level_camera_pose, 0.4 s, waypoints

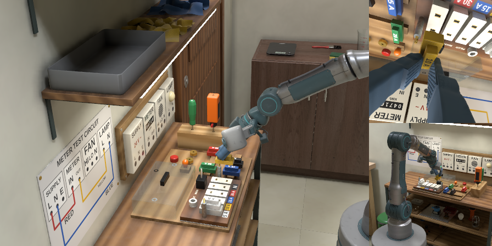R 91 832 1396, -60 79 12, -27 -6 -96, 13. Base. Camera 984, -2 45 89, 100 4 0
R523708599440579512473494404013 B500500500

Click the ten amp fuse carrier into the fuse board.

R515715577439579509474491404000
